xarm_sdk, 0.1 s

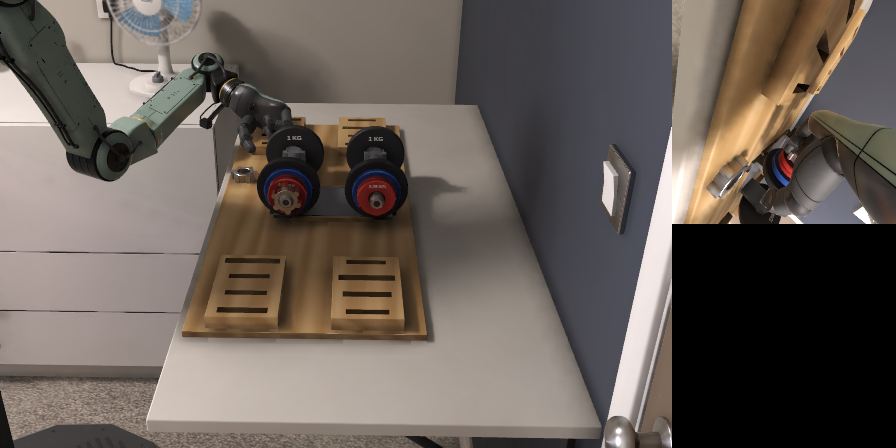R 548 -10 72, -36 -90 -23, 92 -30 -25, 44, tips 19 13 148, 18 101 149, 8 53 89, -14 48 80. Base. Camera -143 -1385 738, 46 75 -48, 85 -52 1
arm.set_servo_cartesian([548.2, -9.7, 71.9, -133.2, 70.0, 117.0])
arm.set_gripper_position(328)
arm.move_thumb(19.4, 13.4, 148.4)
arm.move_index(17.6, 101.2, 149.5)
arm.move_middle(7.8, 52.5, 89.4)
arm.move_ring(-13.7, 48.3, 79.8)
base.move(0.0, 0.0, 0.0)

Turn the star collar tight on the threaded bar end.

arm.set_servo_cartesian([546.4, -4.9, 67.9, -135.4, 70.8, 114.5])
arm.set_gripper_position(443)
arm.move_thumb(19.8, 12.6, 148.4)
arm.move_index(10.1, 132.1, 142.0)
arm.move_middle(7.7, 52.6, 89.5)
arm.move_ring(-13.8, 48.2, 79.2)
